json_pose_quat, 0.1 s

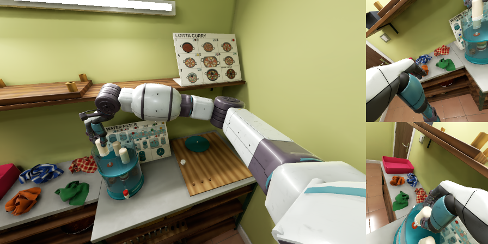R 733 9 366, -4 9 -100, 91 42 0, 30, tips 23 32 153, 34 82 154, 9 83 154. L 550 372 286, 0 0 -100, -100 0 0, 119, tips 21 13 152, 30 -130 154, 6 -130 154. Base. Head -33 31. Camera 118 -49 761, 72 -47 -52, -55 -84 0
{"right": {"position": [0.733, 0.009, 0.366], "rotation": [0.042, -0.538, -0.841, -0.027], "gripper": 0.030, "thumb": [0.023, 0.032, 0.153], "index": [0.034, 0.082, 0.154], "middle": [0.009, 0.083, 0.154]}, "left": {"position": [0.550, 0.372, 0.286], "rotation": [0.001, 0.707, -0.707, -0.001], "gripper": 0.119, "thumb": [0.021, 0.013, 0.152], "index": [0.030, -0.130, 0.154], "middle": [0.006, -0.130, 0.154]}, "base": [0.000, 0.000, 0.000], "head": [-0.578, 0.542]}

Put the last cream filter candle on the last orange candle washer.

{"right": {"position": [0.734, 0.010, 0.344], "rotation": [0.042, -0.539, -0.841, -0.030], "gripper": 0.015, "thumb": [0.024, 0.048, 0.149], "index": [0.033, 0.073, 0.152], "middle": [0.009, 0.075, 0.151]}, "left": {"rotation": [0.001, 0.707, -0.707, 0.000]}}
